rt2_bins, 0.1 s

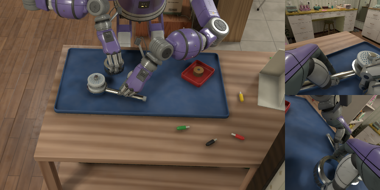R 468 -163 72, 0 0 -100, 95 31 0, 71, tips 16 6 125, 21 92 125, 4 92 125, -12 87 122. L 590 -142 35, -19 -52 -83, -94 35 -1, 2, tips 16 -34 125, 16 -58 125, 6 -44 66, -10 -41 59. Base. Camera 1457 -175 998, -66 9 -75, 10 99 3

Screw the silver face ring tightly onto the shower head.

0 129 127 140 128 128 132 106 128 128 128 128 128 128 128 128 128 128 128 128 128 128 128 128 128 128 255 128 128 128 128 128 128 128 128 128 128 128 128 128 128 128
